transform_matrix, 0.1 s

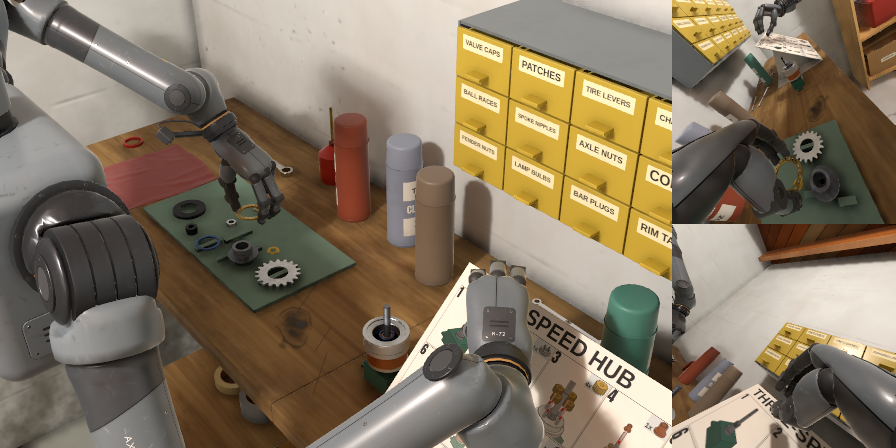R 472 -358 1131, 62 55 -56, 40 39 83, 12, tips 17 32 124, 25 61 124, 6 61 124, -14 61 121. L 471 195 1003, 1 1 -100, -34 94 0, 46, tips 16 -15 124, 26 -77 124, 6 -77 125, -13 -42 58. Base. Camera -139 -918 1780, 48 68 -54, 80 -60 -5
right matrix: -0.677 0.400 0.618 0.472 0.736 0.390 0.553 -0.358 -0.019 0.829 -0.559 1.131; gripper: 0.012; thumb: 0.017 0.032 0.124; index: 0.025 0.061 0.124; middle: 0.006 0.061 0.124; ring: -0.014 0.061 0.121
left matrix: -0.941 -0.339 0.013 0.471 -0.339 0.941 0.010 0.195 -0.015 0.005 -1.000 1.003; gripper: 0.046; thumb: 0.016 -0.015 0.124; index: 0.026 -0.077 0.124; middle: 0.006 -0.077 0.125; ring: -0.013 -0.042 0.058
base: 0.000 0.000 0.000

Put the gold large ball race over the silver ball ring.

right matrix: -0.677 0.401 0.617 0.472 0.736 0.390 0.554 -0.359 -0.019 0.829 -0.559 1.131; thumb: 0.017 0.032 0.123; index: 0.025 0.061 0.125; middle: 0.006 0.061 0.125
left matrix: -0.928 -0.372 0.014 0.469 -0.372 0.928 0.000 0.140 -0.013 -0.005 -1.000 1.015; gripper: 0.031; thumb: 0.018 -0.021 0.123; index: 0.026 -0.073 0.125; middle: 0.006 -0.075 0.124
